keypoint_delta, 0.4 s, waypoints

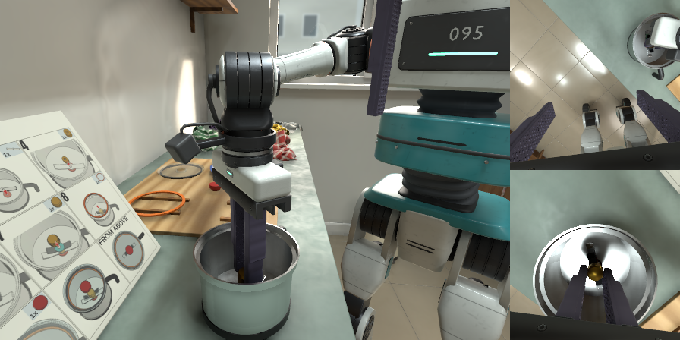R -7 270 334, 1 100 1, -48 0 88, 24. L 185 32 265, 0 100 0, -75 0 66, 128. Base. Camera 334, 0 33 94, 100 -1 0

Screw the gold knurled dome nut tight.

R499501499469500520527500480 L500500500 B500500500
